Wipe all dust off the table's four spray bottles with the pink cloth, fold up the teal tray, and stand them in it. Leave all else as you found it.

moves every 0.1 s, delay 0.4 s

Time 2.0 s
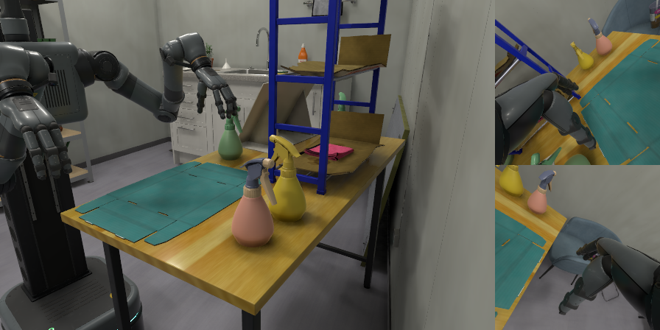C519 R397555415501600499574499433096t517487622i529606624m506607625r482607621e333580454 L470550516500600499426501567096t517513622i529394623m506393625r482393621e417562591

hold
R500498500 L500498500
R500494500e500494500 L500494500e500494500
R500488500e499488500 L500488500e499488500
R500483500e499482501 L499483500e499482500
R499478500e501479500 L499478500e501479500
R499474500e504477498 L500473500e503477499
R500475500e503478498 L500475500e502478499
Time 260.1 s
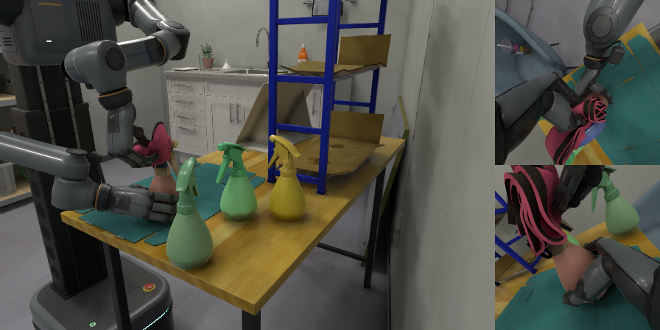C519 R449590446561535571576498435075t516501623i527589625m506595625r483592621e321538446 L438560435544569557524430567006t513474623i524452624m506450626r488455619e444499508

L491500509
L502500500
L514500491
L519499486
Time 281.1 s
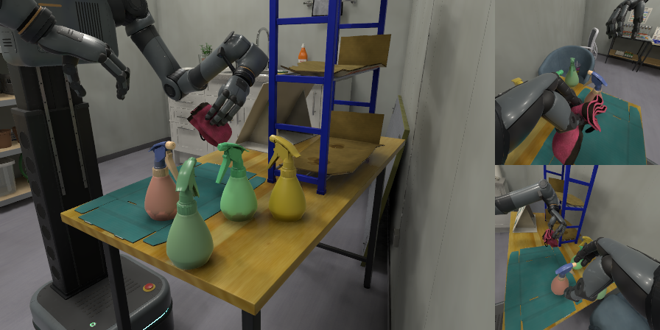C519 R425520427498593537597492525057t517511624i527583625m506586625r484588621e314490405 L473546480437577489482500598005t511473623i523453624m506449626r488454619e436535565

R528526522489480495500
R520519516492485496500
R510509508495492497500
hold
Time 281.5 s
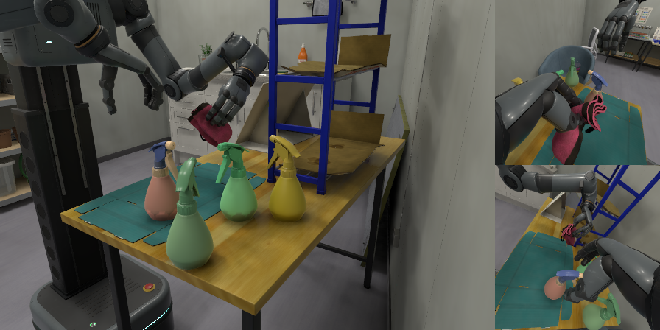C519 R439533438496599510574496567064t516507624i527587625m506588624r484588621e339500406 L473547480437577489482500598005t511473623i523453624m506449626r488454619e436535565

R499500500
hold
hold
hold
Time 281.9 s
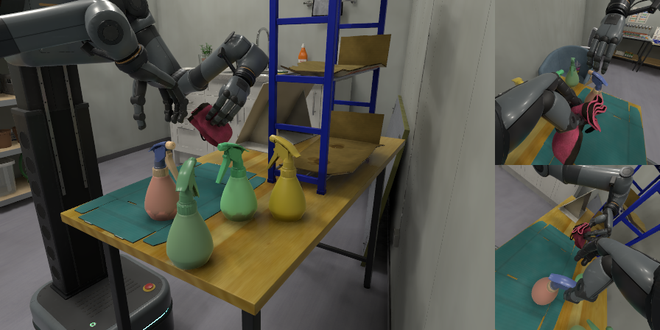C519 R447539443499600500561501580064t517506624i527587625m506588624r484588621e347501408 L473547480437577489482500598005t511473623i523453624m506449626r488454619e436535565

R500510500501495500500t500503500i500495500m500495500r500495500
R499521499501490500500
R499529499500492500500i500495500m500495500r500495500
R500530500t500503500i500495500m500495500r500495500
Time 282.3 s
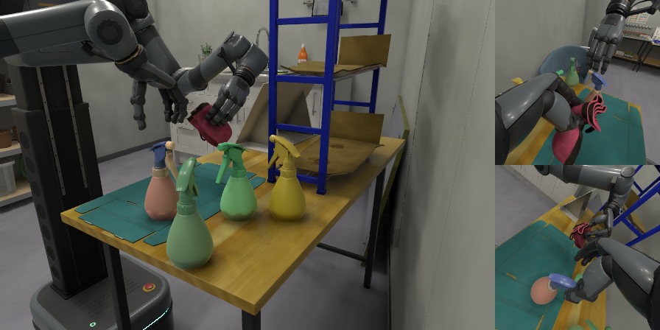C519 R447540443500600499561500580064t517506624i527587625m506588624r484588621e347501408 L473546480437577489482500598005t511473623i523453624m506449626r488454619e436535565

R500527501t500503500i500495500m500495500r500495500e499507504
R499523500t500503500i500495500m500495500r500495500e499505503
R499516500t500503500i500495500m500495500r500495500
R499512500t500504500i500495500m500495500r500495500
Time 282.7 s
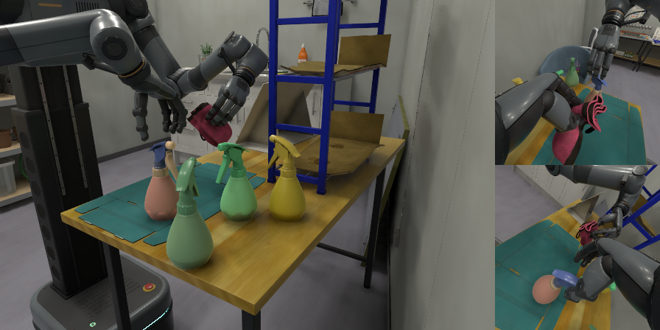C519 R447547443500600500553500585057t517509624i527582625m506583625r484583621e348504409 L473546480437577489482500598005t511473623i523453624m506449626r488454619e436535565

R500506500t500504500i500495500m500495500r500495500
Rt500505500i500495500m500495500r500495500
Rt500505500i500495500m500495500r500495500
R500500500t500505500i500495500m500495500r500495500
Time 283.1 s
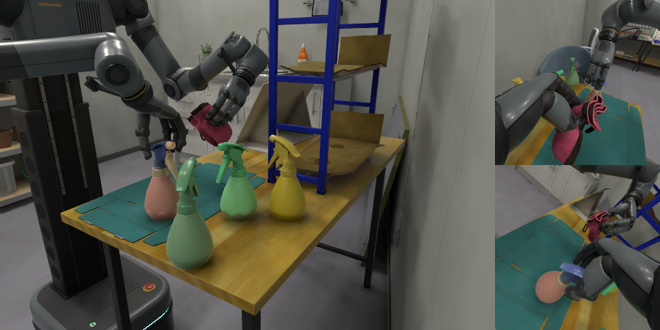C519 R446558443500600500553500585047t517513624i526575625m506576625r485576621e348507411 L473546480437577489482500598005t511473623i523453624m506449626r488454619e436535565

Rt500506500i500495500m500495500r500495500
Rt500506500i500495500m500495500r500495500
Rt500506500i500495500m500495500r500495500
Rt500506500i500495500m500495500r500495500
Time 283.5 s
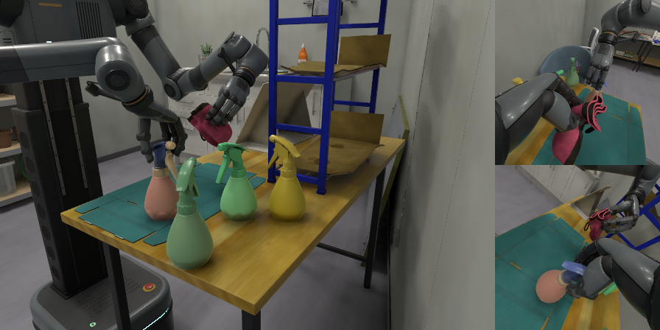C519 R447559443500600500553500585035t517518624i526569625m506570625r485570621e348507411 L473546480437577489482500598005t511473623i523453624m506449626r488454619e436535565

Rt500506500i499495500m500495500r500495500
Rt500506500i499494500m500495500r500495500
Rt500507500i500496500m500495500r500495500
Rt500501500i500500499m500495500r500495500
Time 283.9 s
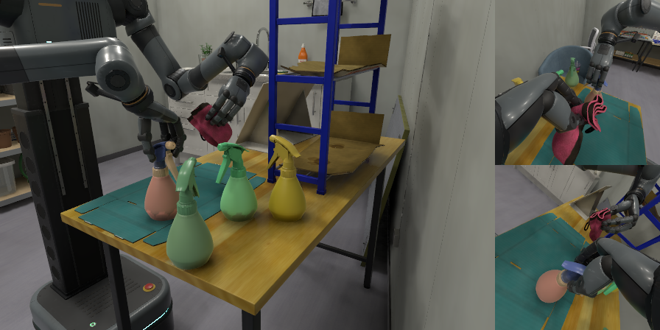C519 R447559443500600500553500585022t517525624i525563625m506564625r486564621e348507411 L473546480437577489482500598005t511473623i523453624m506449626r488454619e436535565

Rt501510497i500494498m500498499r501494500
Rt502523492i499486495m500495497
Rt504535485i498480492m500492495r500495498
Rt504537483i498478491m500491495r501493497
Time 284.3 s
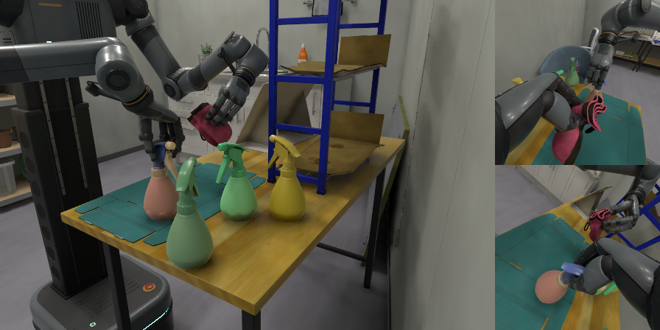C519 R447559443500600500553500585014t516529625i525560626m506559625r486558621e348507411 L473546480437577489482500598005t511473623i523453624m506449626r488454619e436535565

Rt505537483i498478490m500490495 L499500499
R500498500r500494497 L494504496500499500500
R500496500500499500500 L488508491500497500500
R498495500500491500500t504536483i498477490 L481513486499495499500
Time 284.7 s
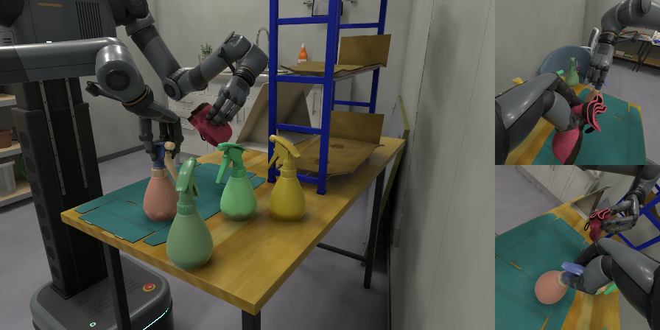C519 R447559443500600500553500585011t517531624i525559625m506558624r487555621e348507411 L473547480437577489482500598005t511473623i523453624m506449626r488454619e436535565

R495496500500482500500 L475516482499493498500
R493498499500471500500 L473519480499493499500
R491499499500461500500 L473520479499493500500
R491500500501457500500 L476522479498492502500
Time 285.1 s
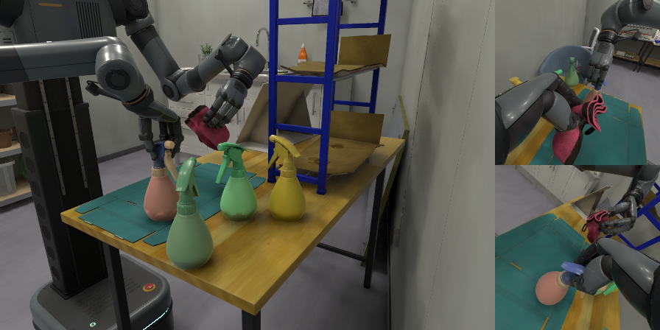C519 R446558443500600500551500586011t517531624i525559625m506557624r487555621e349507411 L469549477437577487479500598005t511473623i523453624m506449626r488454619e431538565

R490500500501457500500 L480524479497492505500e483505503
R489499499500457500500 L486527480496492509500e493502503
R489499499500457500500 L491530480495492513500e499500500
R490500500500457501500e525483505 L497532480494492518500e503499493
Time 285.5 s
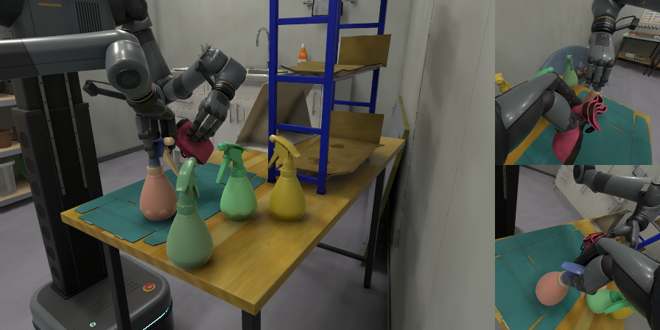C519 R443557442501600500506500600011t517531624i525559625m506557624r487555621e359504413 L458557468440577479469502595005t511473623i523453624m506449626r488454620e420542565

R489500500499457501500e525470500 L502534480493493522500e510498489
R489499499499457500500e523462498 L505535481492493523500e516495485
R489499498500458500500e521460499 L507534482492492523500e519493481
R490499498500466500500e516469501 L506527485493493519500e517493480
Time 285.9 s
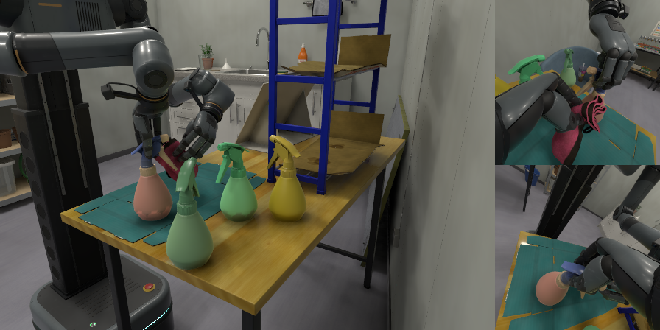C519 R438558442501600501445500584011t517531624i525559625m506557624r487555621e369499415 L453569459431565467458502591005t510473623i523453624m506449627r488454620e419542565

R492501498500476501500e508485501 L503520489495495514500e514493482
R495504499500487500500 L494513489497497508500e508495489
R498507500500496500500 L485507488e502498498
R500507500 L483505490e501500502
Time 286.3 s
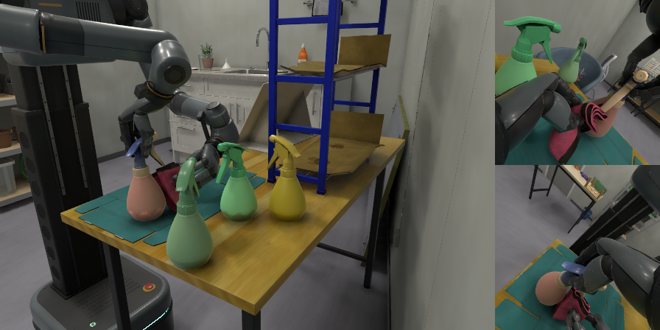C519 R434557442500600500406500535011t517531624i525559625m506557624r487555621e378484415 L454582450418534454450497587005t510473623i524453624m506449627r488454620e427540557

L486504492e499501501
L492503495e498501500
R501504499
hold
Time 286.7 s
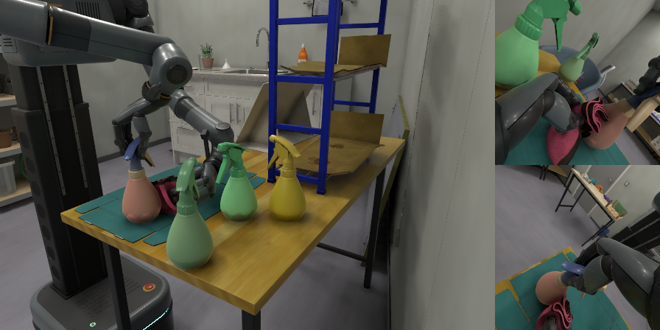C519 R432559441500600500402500519011t517531624i525559625m506557624r487555621e379484415 L450587445417524450448495585005t510472623i524452624m506449627r488454620e429538554

hold
hold
hold
hold
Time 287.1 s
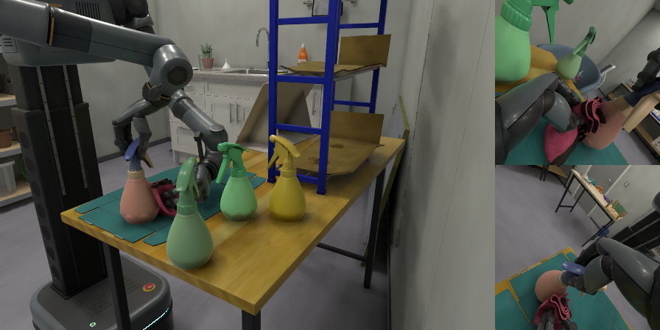C519 R432559441500600500402500519011t516531624i525559625m506558624r487555621e379484415 L448588444417525450448495585005t510472623i524452624m506449627r488454620e429538554

L497502497
L499503494499502499500
L499500492498504499500
L496487493
L491473496500501498500
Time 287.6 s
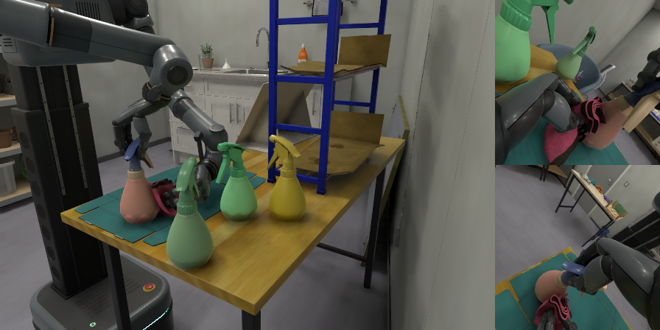C519 R432559441500600500402500519011t516531624i525559625m506558624r487555621e379484415 L448588444417525450448495585005t511472623i524452624m506449627r488454620e429538554

L484466499500500493500
L481464500501499491500
L482465500502497495500
L487472500502496500500
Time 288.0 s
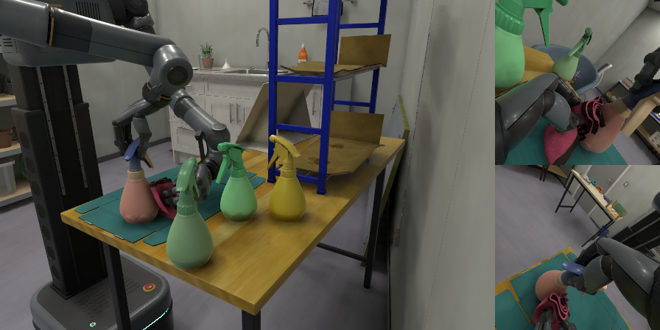C519 R432559441500600500402500519011t516531624i525559625m506558624r487555621e379484415 L448585442415525453451497587005t510472623i524452624m506449627r488454620e431537551

Rt505537483m500489495r500495498 L495491501502496500500
L500509501502497498500
L503517502503497497500
L503515503503497498500
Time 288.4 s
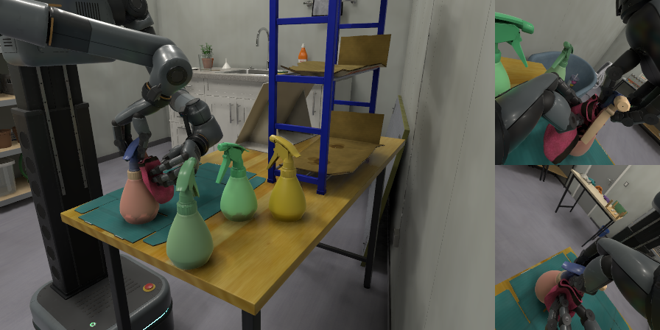C519 R432559441500600500402500519011t517531624i525559625m506558624r487555621e379484415 L441569443420535451448499585006t510473623i524452624m506449627r488454620e428539566

L499501501
L495488498501498502500
L493483497500498505500
L494487498499499506500
